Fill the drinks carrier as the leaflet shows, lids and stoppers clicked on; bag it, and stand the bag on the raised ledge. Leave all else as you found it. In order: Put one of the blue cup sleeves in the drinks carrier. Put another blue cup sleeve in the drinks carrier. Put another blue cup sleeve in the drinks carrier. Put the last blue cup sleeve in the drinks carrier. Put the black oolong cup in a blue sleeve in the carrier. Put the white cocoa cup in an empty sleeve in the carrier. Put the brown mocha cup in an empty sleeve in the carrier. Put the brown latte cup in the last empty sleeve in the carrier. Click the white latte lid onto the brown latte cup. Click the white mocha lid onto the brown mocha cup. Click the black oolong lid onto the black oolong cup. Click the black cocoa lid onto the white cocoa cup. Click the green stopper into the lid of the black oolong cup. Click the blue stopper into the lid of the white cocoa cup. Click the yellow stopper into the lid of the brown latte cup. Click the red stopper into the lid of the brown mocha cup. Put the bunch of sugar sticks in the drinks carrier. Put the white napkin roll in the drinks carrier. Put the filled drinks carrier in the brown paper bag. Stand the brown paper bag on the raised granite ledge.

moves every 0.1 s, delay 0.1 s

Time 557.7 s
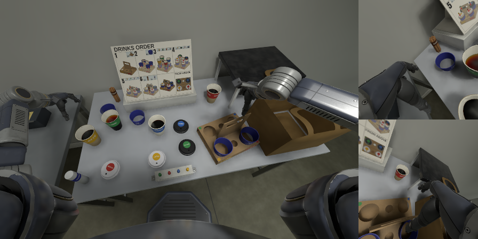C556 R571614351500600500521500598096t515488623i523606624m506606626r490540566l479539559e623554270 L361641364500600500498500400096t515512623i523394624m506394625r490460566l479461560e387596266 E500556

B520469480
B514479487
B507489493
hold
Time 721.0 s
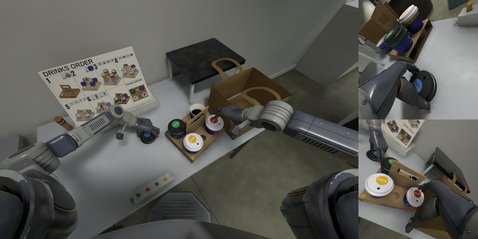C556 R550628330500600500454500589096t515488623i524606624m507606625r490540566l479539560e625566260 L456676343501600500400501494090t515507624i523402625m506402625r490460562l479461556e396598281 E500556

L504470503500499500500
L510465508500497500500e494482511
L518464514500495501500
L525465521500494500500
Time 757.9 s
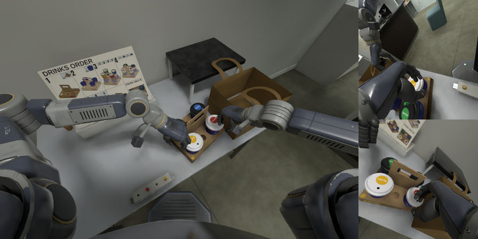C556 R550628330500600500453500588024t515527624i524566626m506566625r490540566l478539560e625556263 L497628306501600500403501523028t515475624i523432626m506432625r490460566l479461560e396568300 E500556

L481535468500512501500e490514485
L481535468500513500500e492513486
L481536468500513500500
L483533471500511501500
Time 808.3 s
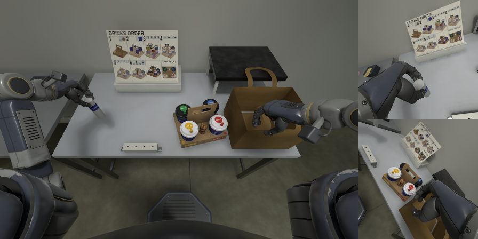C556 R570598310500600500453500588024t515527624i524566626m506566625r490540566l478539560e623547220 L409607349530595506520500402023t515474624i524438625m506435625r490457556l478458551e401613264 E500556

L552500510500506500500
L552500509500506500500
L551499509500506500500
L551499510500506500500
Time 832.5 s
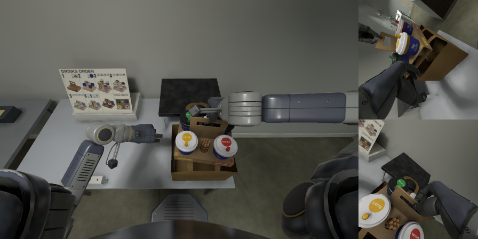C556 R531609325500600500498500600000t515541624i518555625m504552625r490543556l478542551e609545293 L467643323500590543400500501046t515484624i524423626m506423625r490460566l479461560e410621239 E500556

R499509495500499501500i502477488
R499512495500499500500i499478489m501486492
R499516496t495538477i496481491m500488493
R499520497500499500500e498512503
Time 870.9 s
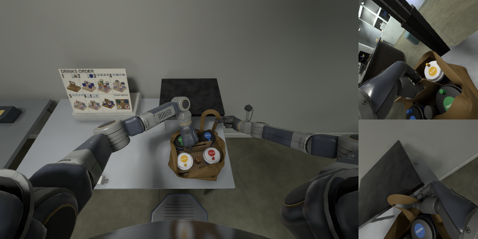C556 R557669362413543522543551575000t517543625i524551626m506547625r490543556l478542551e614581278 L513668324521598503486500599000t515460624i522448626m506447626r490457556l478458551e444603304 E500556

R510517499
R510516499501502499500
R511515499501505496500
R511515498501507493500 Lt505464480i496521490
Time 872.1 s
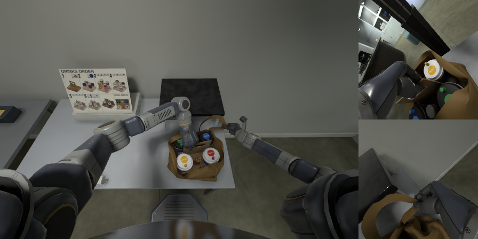C556 R571686363434560545572534560000t517543625i524551625m506545624r490543556l478542551e608603263 L513669324521598503486500599000t516460624i523448626m506448626r490457556l478458551e444603304 E500556

R499499498
hold
Lt503464480i494518491
hold
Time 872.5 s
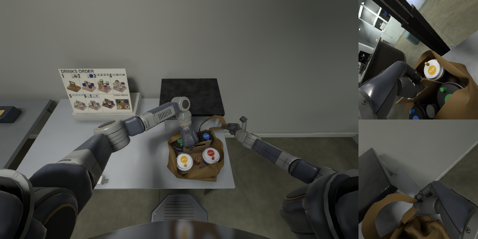C556 R571687363434560545572535560000t517543625i524551625m506545624r490543556l478542551e607603262 L513668324521598503486500599000t516461624i525448626m506448626r490457556l478458551e444603304 E500556

hold
R499498499e501501502 Le499502501
Re503502502 Le498504502
Re505502503 L499496499e497506503
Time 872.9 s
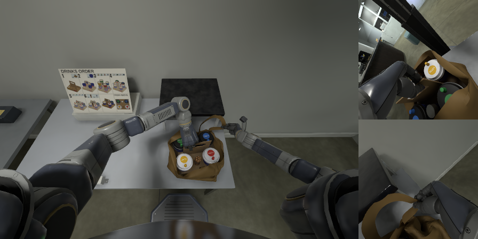C556 R571686363434560545572535560000t517543625i524551625m506545624r490543556l478542551e608603263 L513668324521598503486500599000t516461624i525448626m506448626r490457556l478458551e444603304 E500556

Re507502503 Le497508503
Re508503503 Le496510503
Re508503504 Le496511503
Re509503504 Le496513504
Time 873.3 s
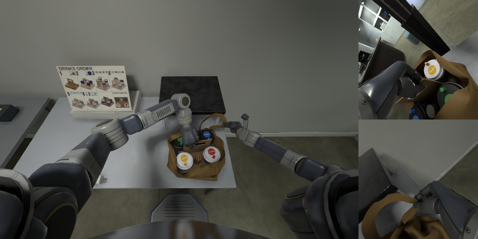C556 R571680363434560545572534560000t517543625i524551625m506545624r490543556l478542551e611599263 L513663324521598503486500599000t516461624i525448626m506448626r490457556l478458551e442601305 E500556

Re509504504 L499496498e496514504
Re509503504 Le497514504
Re508503505 Le497513504
Re508503505 Le498513505
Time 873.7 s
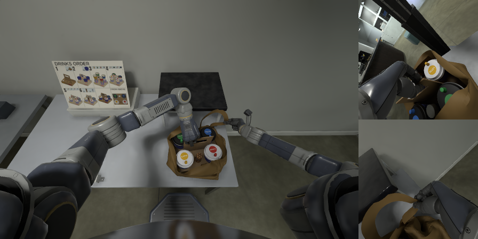C556 R571672363434560545572534560000t517543625i524551625m506545624r490543556l478542551e615592263 L513654324521598503486500599000t516461624i525448626m506448626r490457556l478458551e440599307 E500556

Re507503505 Le498513505
Re506503504 Le498512504
Re505502504 L498497498e499510504
R499499499e504502504 Le499509504
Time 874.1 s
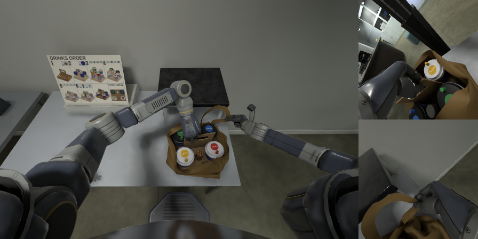C556 R571663363434560545572535560000t517543625i524551625m506545624r490543556l478542551e619585264 L513645324521598503486500599000t516461624i525448626m506448626r490457556l478458551e439597308 E500556

Re503502504 Le500507503
Re502501503 Le501505503
R499500498 L499498499
Re500501503 Le501502502
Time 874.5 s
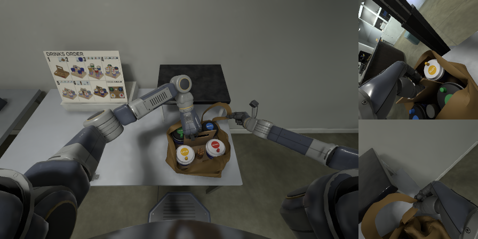C556 R571657363434560545572534560000t517543625i524551625m506545624r490543556l478542551e620580265 L513639324521598503486500599000t516461624i525448626m506448626r490457556l478458551e439595309 E500556

hold
hold
hold
hold
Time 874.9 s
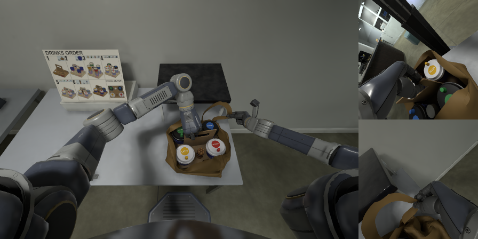C556 R571656363434560545572534560000t517543625i524551625m506545624r490543556l478542551e621579265 L513638324521598503486500599000t516461624i525448626m506448626r490457556l478458551e439595310 E500556

R502506503 Lt502464480m499518489
R506512507e494513504
R508515509500501499500e493514505
R508515509
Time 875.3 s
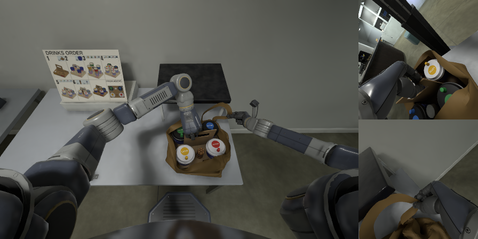C556 R572659364434560545572535560000t517543625i524551625m506545624r490543556l478542551e620581266 L513638325521598503486500599000t516461624i525448626m506448626r490457556l478458551e439595310 E500556

R507514508
R507514508
R507514508
R507513508 Li493519490
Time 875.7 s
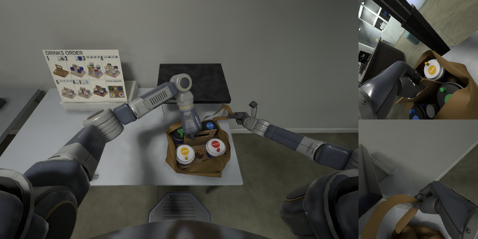C556 R576666369434560545572534560000t517543625i524551625m506545624r490543556l478542551e617585269 L513638324521598503486500599000t516461624i525448626m506448626r490457556l478458551e439595309 E500556

R504508504
hold
hold
hold
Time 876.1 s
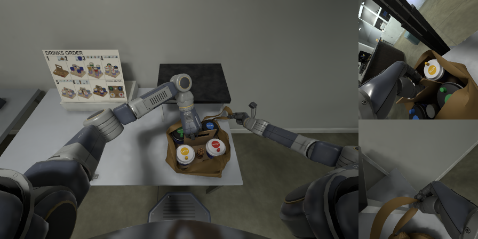C556 R578670371434560545573534560000t517543625i524551625m506544624r490543556l478542551e615587272 L513638324521598503486500599000t516461624i525448626m506448626r490457556l478458551e439595309 E500556

hold
hold
hold
L498499498
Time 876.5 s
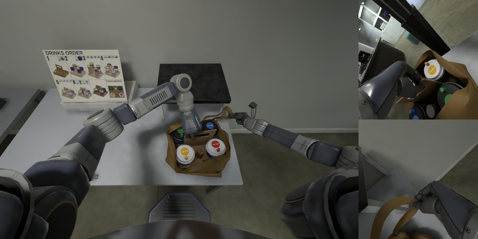C556 R578670371434560545573534560000t517543625i524551625m506544624r490543556l478542551e615587272 L513638324521598503486500599000t516461624i525448626m506448626r490457556l478458551e439595310 E500556

L498502498
L499504498
L499505498
hold
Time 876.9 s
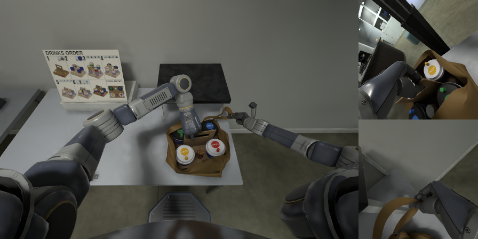C556 R578670371435561545573534560000t517543625i524551625m506544624r490543556l478542551e615587272 L513640324521598503486500599000t516461624i525448625m506448626r490457556l478458551e439595309 E500556

L500503499
hold
hold
L499503498
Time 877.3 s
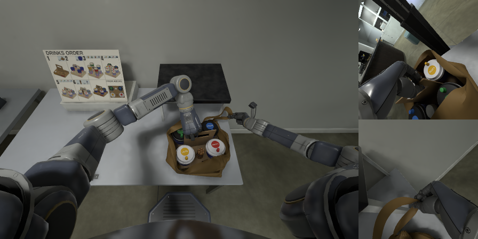C556 R578670372435561545573534560000t517543625i524551625m506544624r490543556l478542551e615587272 L513640325522598503486500599000t516461624i525448625m506448626r490457556l478458551e439595309 E500556

L499504498
L499505498
L499505498
Lt502464480m499516490
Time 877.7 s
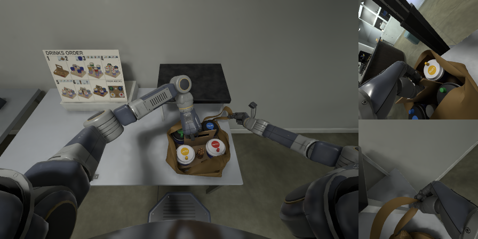C556 R578670372435561545573534560000t517543625i524551625m506544624r490543556l478542551e615587272 L513640325522598503486500599000t515461624i525449625m506449625r490457556l478458551e439595309 E500556

hold
R501500501 L499505497
R503500502
R504500502 L499505497
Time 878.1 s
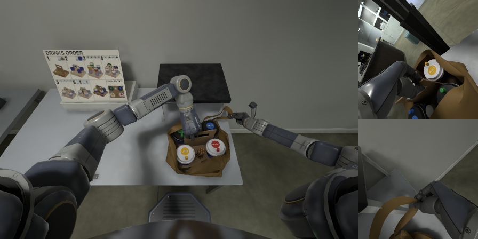C556 R579670372435561545573534560000t517543625i524551625m506544624r490543556l478542551e615587272 L513640325522598503486500599000t515461624i525449625m506449625r490457556l478458551e439595309 E500556

R503500502
R503500503
R503500503
R504500502
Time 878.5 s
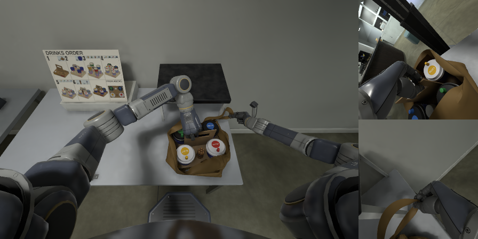C556 R581671373435561545573534560000t517543625i524551625m506544624r490543556l478542551e615586274 L513640325522598504486500599000t515462624i525449625m506449625r490457556l478458551e439596309 E500556

R504500502 L498505497
R503500503
R503500503
R504500502
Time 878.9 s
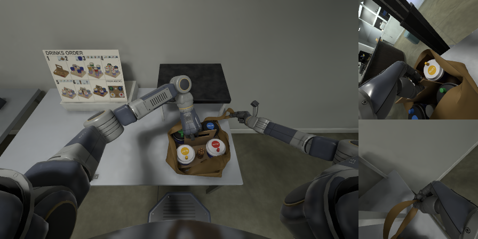C556 R582672375434560545573534560000t517543625i524551625m506544624r490543556l478542551e614585276 L513640325522597504486500599000t515462624i525449625m506449625r490457556l478458551e439596309 E500556

R505500502 L498506496
R504500503
R504500503 L498505497
R504500503
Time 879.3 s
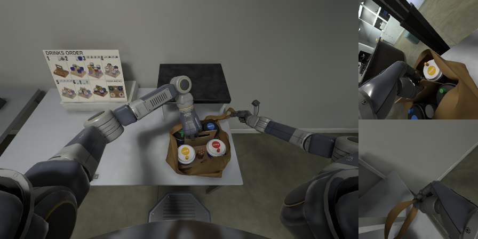C556 R584672377434560545573534560000t517543625i524551625m506544624r490543556l478542551e613584279 L513641325522597503486500599000t514462624i525449625m506449625r490457556l478458551e439596309 E500556

R504500502 L498506498
R505500502
R505500503 Lt504463480m499515492
R505500503
